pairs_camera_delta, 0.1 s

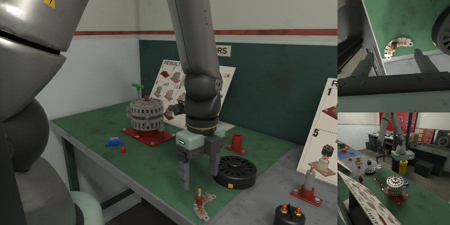R 72 150 558, 1 95 32, 79 -21 58, 84. Base. Camera 404, -1 -95 -32

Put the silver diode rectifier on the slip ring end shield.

position x=+1 y=+24 z=+8 rotation rx=-0.1 ry=+0.1 rz=-0.1 grip=-40 | base forward=+0 left=+0 turn_left=+0.0
